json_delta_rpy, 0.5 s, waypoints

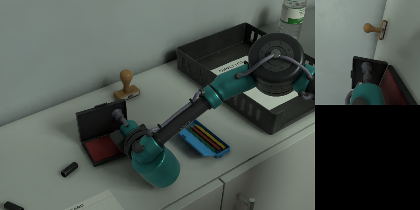R 651 -384 49, 62 -79 -1, -31 -24 -92, 0. Camera 447 377 667, 12 -79 -60, -99 -16 1

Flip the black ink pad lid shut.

{"arm": {"position": {"x": -1.5, "y": 1.8, "z": -0.3}, "rotation": {"roll": 0.0, "pitch": 0.0, "yaw": -0.1}, "grip": 1.00}}
